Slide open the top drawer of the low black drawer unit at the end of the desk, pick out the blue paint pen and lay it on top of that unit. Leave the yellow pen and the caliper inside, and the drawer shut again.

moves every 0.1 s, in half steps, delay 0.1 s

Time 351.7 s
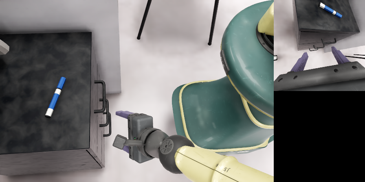C565 R496655291447573543494446584079e572555238

hold
hold
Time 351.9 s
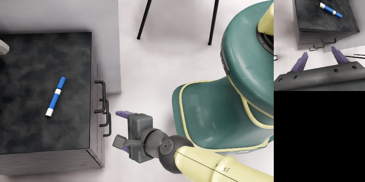C565 R496655291447573543494446584079e572555238

hold
hold
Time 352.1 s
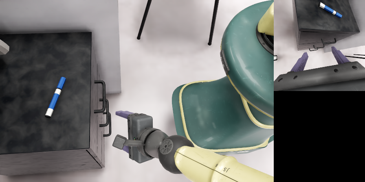C565 R496656291447573543494446584079e572555238

hold
hold
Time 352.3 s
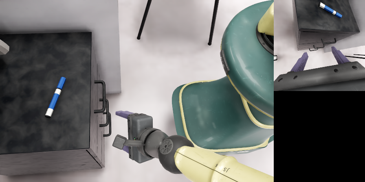C565 R496656291447573543494446584079e572555238

done
